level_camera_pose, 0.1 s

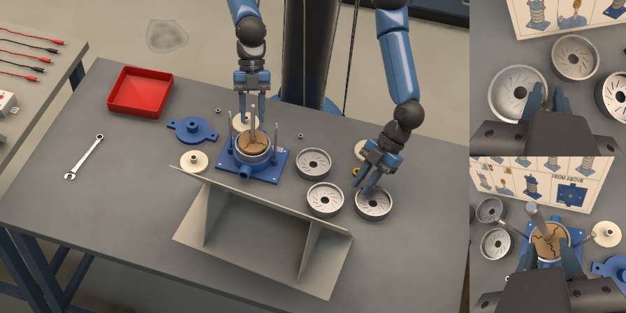R 28 1280 1119, 1 77 -64, -100 0 -1, 38. L 309 1383 967, -48 77 -43, -67 0 75, 21. Base. Camera 1426, -1 79 61, 100 1 0
R507820530501577436400500499038 L577846492452577457433500575021 B500500500

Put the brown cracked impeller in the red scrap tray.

R507826525 L578841494457577453426500568021
